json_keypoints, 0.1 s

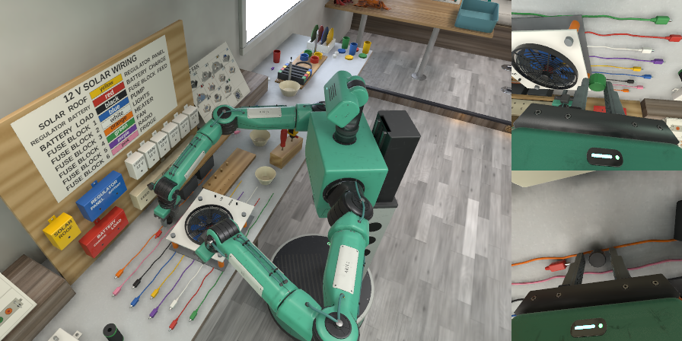R 718 22 16, 15 -8 -99, -50 -87 0, 42. L 534 290 186, 36 -29 -88, 63 78 0, 27. Base. Camera 398 904 1160, -3 -71 -70, -100 4 1
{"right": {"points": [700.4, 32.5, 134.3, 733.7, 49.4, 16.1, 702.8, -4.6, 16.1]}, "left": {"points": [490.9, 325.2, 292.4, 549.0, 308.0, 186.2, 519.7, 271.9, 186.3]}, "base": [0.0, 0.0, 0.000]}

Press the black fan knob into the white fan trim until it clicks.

{"right": {"points": [700.4, 32.3, 135.0, 727.3, 38.0, 16.8, 709.4, 6.6, 16.8]}, "left": {"points": [490.9, 325.4, 292.7, 545.8, 304.3, 186.5, 522.8, 275.9, 186.5]}}
